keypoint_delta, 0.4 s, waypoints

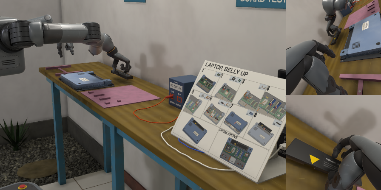R -121 454 2030, -1 100 -1, 93 1 36, 19, tips 17 22 108, 26 70 109, 6 44 66, -13 41 58. L -472 370 2242, 24 97 -11, -87 26 42, 57, tips 17 3 123, 28 -96 125, 6 -44 75, -13 -40 66. Base. Camera 490, 0 27 96, 100 0 0

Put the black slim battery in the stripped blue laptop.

R447471503502498500476500489t502511496i499489495m500501498r500501499 L500500500496501502504499498t500500500i500500499m500500500 B500500500
